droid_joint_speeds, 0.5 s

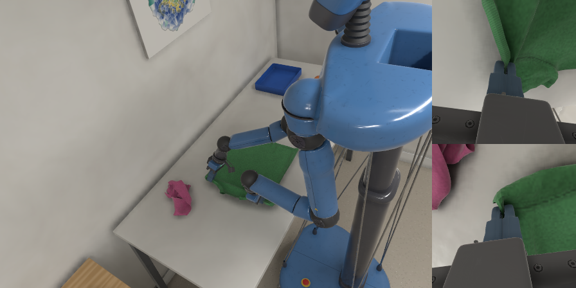R joints -29 30 49 11 -53 25, 605 120 852, 31 35 -88, 5 -93 -36, 4. L joints -6 -18 113 16 -93 7, 320 129 853, 0 -28 -96, -1 -96 28, 2. Torso joints 772. Base. Camera -175 901 2086, 49 -55 -68, -83 -54 -16

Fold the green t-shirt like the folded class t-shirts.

[0.00, 0.00, 0.00, 0.00, 0.00, 0.00, 0.94, 0.01, 0.00, 0.00, 0.00, 0.00, -0.01, 1.00, 0.000, 0.000, -0.001, -0.001]
